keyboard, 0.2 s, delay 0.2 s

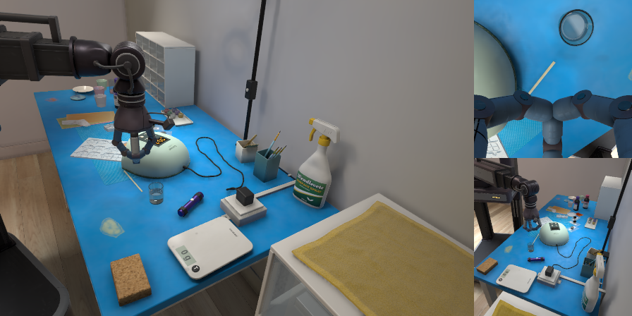R -216 408 651, 0 100 0, -67 0 -75, 0, tips 0 -8 132, 7 4 133, -7 3 133. Camera 1170, 5 50 86, 99 -11 0

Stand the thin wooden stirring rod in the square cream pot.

> a2 w2 e2 z21 thumb 0 -1 0 index 1 1 0 middle -1 1 0
